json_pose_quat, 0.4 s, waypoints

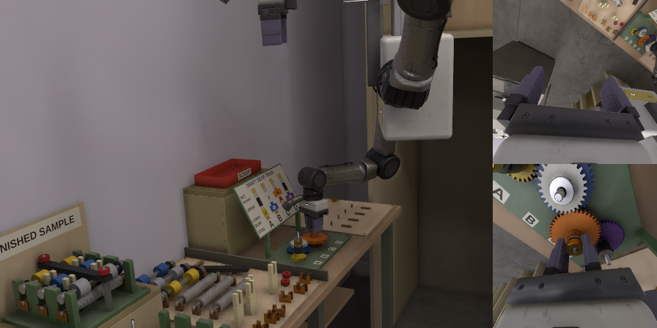R 307 -158 76, 0 0 -100, 69 -72 0, 25. L 327 461 729, 0 0 -100, 0 -100 0, 94. Base. Camera 173 1678 756, 18 -95 -23, -98 -17 -7
{"right": {"position": [0.307, -0.158, 0.076], "rotation": [0.001, -0.928, -0.372, 0.000], "gripper": 0.025}, "left": {"position": [0.327, 0.461, 0.729], "rotation": [0.001, 1.000, 0.000, 0.000], "gripper": 0.094}, "base": [0.000, 0.000, 0.000]}

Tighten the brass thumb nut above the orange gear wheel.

{"right": {"rotation": [0.001, -0.997, 0.077, 0.000], "gripper": 0.000}}
